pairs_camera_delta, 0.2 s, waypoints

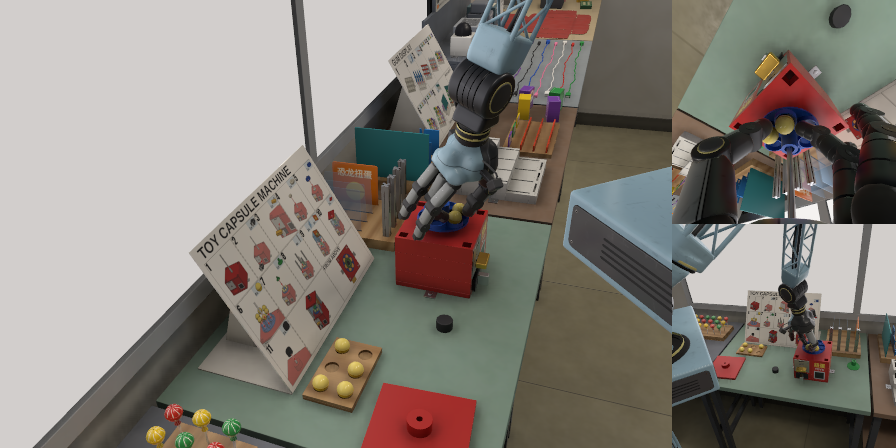R 237 -26 1204, -1 72 69, -94 22 -25, 30, tips 0 -28 175, 30 95 176, 0 25 176, -30 98 176. Camera 785, -7 -85 -52

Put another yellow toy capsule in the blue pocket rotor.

position x=+0 y=+0 z=-1 grip=+3 thumb thumb_x=+0 thumb_y=+0 thumb_z=+0 index index_x=+0 index_y=+4 index_z=-2 middle middle_x=+0 middle_y=+4 middle_z=+2 ring ring_x=+0 ring_y=+3 ring_z=-2
